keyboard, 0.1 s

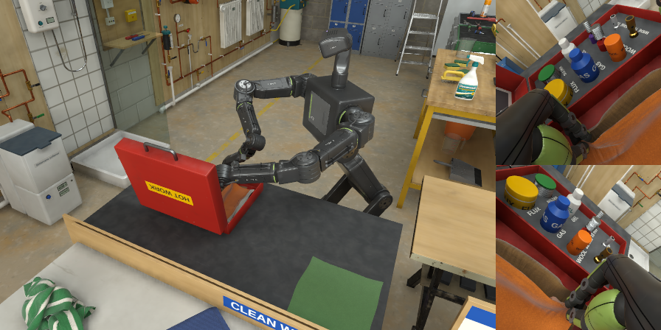R -68 931 1278, -1 100 -5, -94 1 35, 0, tips 13 35 125, 23 46 124, 8 50 126, -10 43 56, -22 42 51. L -151 929 1109, 5 100 6, 83 -1 -56, 0, tips 13 -37 123, 23 -48 125, 6 -51 123, -10 -43 56, -22 -42 51. Base. Camera 996, 0 56 83, 100 -1 0

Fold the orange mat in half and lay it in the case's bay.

R> a3 f4 w2 L> a3 f4 w1
